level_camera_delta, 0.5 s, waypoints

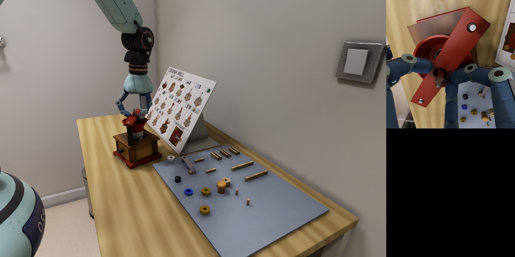R -179 274 743, -5 100 -2, 100 5 -2, 18, tips 0 -34 134, 6 6 132, -7 6 132. Base. Camera 428, 1 39 92, 100 -3 0

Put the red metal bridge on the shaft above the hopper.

R501503500500501496486t500507498i495495496m505495496 B500500500
